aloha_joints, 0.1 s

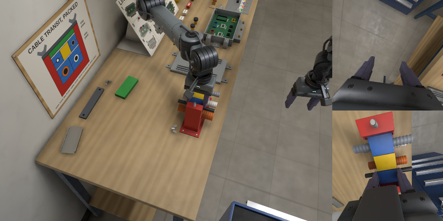R joints -21 2 -1 120 5 -99 -136, 308 -252 139, 0 0 -100, 74 67 0, 50. L joints 69 14 -103 70 -66 -13 -71, 489 82 120, 0 0 -100, -58 -81 0, 70. Torso joints 747. Base. Camera 767 -626 894, -51 27 -81, 47 88 0
[1.207, 0.249, -1.795, 1.216, -1.155, -0.220, -1.232, 0.74, -0.369, 0.028, -0.019, 2.096, 0.092, -1.727, -2.368, 0.53, 0.747, 0.000, 0.000, 0.000]

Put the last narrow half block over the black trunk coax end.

[1.207, 0.249, -1.795, 1.214, -1.155, -0.220, -1.232, 0.74, -0.370, 0.026, -0.016, 2.085, 0.090, -1.713, -2.370, 0.42, 0.747, 0.000, 0.000, 0.000]
